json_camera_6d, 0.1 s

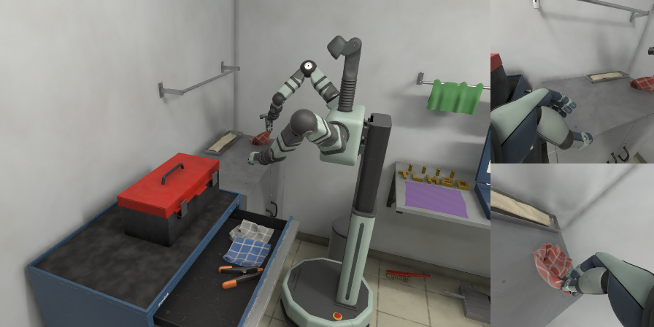R 138 -204 2013, -2 87 49, -19 -48 86, 0, tips 11 34 106, 17 44 106, 3 42 106, -11 38 102. L 69 -15 1562, 26 26 93, 94 16 -31, 49, tips 12 -8 104, 18 -70 105, 3 -70 105, -10 -71 102. Base. Camera 1734, 2 -90 -44
{"right": {"position": [0.138, -0.204, 2.013], "rotation": [-0.982, 0.073, -0.176, -0.189, -0.481, 0.856], "gripper": 0.000, "thumb": [0.011, 0.034, 0.106], "index": [0.017, 0.044, 0.106], "middle": [0.003, 0.042, 0.106], "ring": [-0.011, 0.038, 0.102]}, "left": {"position": [0.069, -0.015, 1.562], "rotation": [0.230, -0.951, 0.205, 0.937, 0.160, -0.310], "gripper": 0.049, "thumb": [0.012, -0.008, 0.104], "index": [0.018, -0.070, 0.105], "middle": [0.003, -0.070, 0.105], "ring": [-0.010, -0.071, 0.102]}, "base": [0.000, 0.000, 0.000]}

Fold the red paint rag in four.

{"right": {"position": [0.130, -0.225, 1.996], "rotation": [-0.968, 0.099, -0.229, -0.248, -0.503, 0.828], "gripper": 0.000, "thumb": [0.015, 0.062, 0.094], "index": [0.016, 0.027, 0.099], "middle": [0.004, 0.035, 0.101], "ring": [-0.011, 0.038, 0.102]}, "left": {"position": [0.069, -0.015, 1.561], "rotation": [0.231, -0.951, 0.205, 0.937, 0.160, -0.309], "gripper": 0.049, "thumb": [0.012, -0.009, 0.104], "index": [0.018, -0.070, 0.105], "middle": [0.003, -0.071, 0.105], "ring": [-0.010, -0.071, 0.102]}, "base": [0.000, 0.000, 0.000]}
